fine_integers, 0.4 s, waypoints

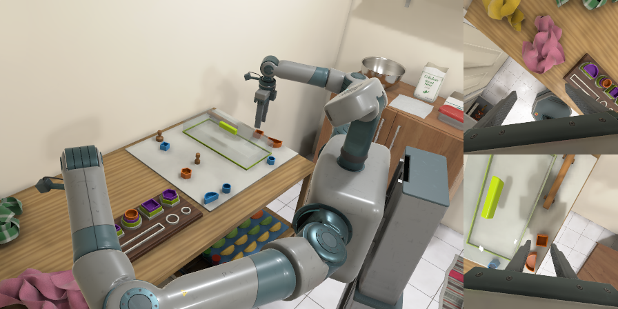R 443 -645 85, 0 1 -100, -6 -100 -1, 52. L 553 367 227, -1 0 -100, 48 -88 0, 128. Base. Camera 86 917 1023, 23 -78 -58, -93 -36 11
44286,-64455,8533,-31324,922,26,5224,55285,36689,22670,-30444,-7731,96,12800,0,0,0

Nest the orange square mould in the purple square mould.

44087,-65286,6994,-31416,1095,-34,5224,55298,36706,22653,-30449,-7732,105,12800,8,0,3
